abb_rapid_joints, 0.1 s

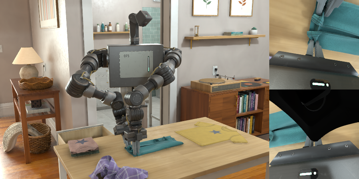R joints 76 19 -120 118 -50 -59 -24, 453 -99 819, 52 18 -84, 33 -94 0, 7. L joints 81 -19 -121 49 -63 9 3, 540 -68 817, 4 1 -100, -33 94 0, 6. Torso joints 781. Base. Camera 1910 -262 1445, -97 13 -21, 14 99 -1
T_ROB_R: MoveAbsJ [75.9,19.3,-119.7,117.8,-49.9,-59.1,-24.1], vmax, fine, tool0;
T_ROB_R: g_MoveTo 6.7;
T_ROB_L: MoveAbsJ [81.2,-19.4,-120.8,49.3,-63.2,8.8,2.8], vmax, fine, tool0;
T_ROB_L: g_MoveTo 6.1;
Set_torso [780.8];
Set_base [0.0,0.0,0.0];

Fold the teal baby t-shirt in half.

T_ROB_R: MoveAbsJ [76.0,18.9,-119.5,117.6,-50.7,-58.5,-23.4], vmax, fine, tool0;
T_ROB_R: g_MoveTo 6.8;
T_ROB_L: MoveAbsJ [81.1,-19.4,-120.9,48.5,-63.3,9.8,2.1], vmax, fine, tool0;
T_ROB_L: g_MoveTo 7.0;
Set_base [0.1,0.0,0.0];
